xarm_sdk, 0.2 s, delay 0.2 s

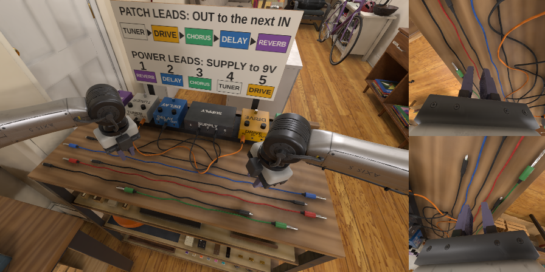R 509 -62 93, 6 10 -99, -86 -51 -11, 20. L 505 325 94, -1 6 -100, 83 -55 -4, 17. Base. Camera 238 19 517, 66 16 -73, 23 -97 0
right.set_servo_cartesian([509.3, -62.2, 92.7, -174.0, 3.2, -59.1])
right.set_gripper_position(184)
left.set_servo_cartesian([504.7, 325.3, 93.9, -177.5, -2.4, 56.3])
left.set_gripper_position(150)
base.move(0.0, 0.0, 0.0)

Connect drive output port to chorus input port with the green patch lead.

right.set_servo_cartesian([449.7, -115.0, 93.1, -179.2, 0.9, -82.7])
left.set_servo_cartesian([444.1, 295.6, 94.1, -179.6, -0.6, 79.4])
base.move(0.1, 0.0, 0.0)
